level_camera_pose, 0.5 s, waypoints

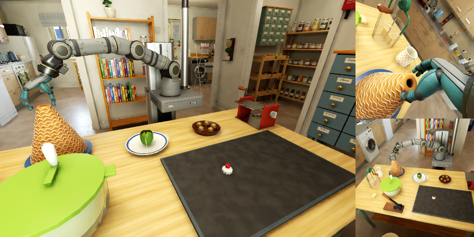R -509 196 560, 0 100 0, -79 0 -62, 55, tips 13 6 105, 18 73 106, 3 73 105. Base. Camera 433, 0 41 91, 100 1 0
R373549390500600500421500438055t500500500i500500500m500500500 B500500500

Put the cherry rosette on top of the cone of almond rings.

R386543388500600500430500429044t500509500i500494500m500495500
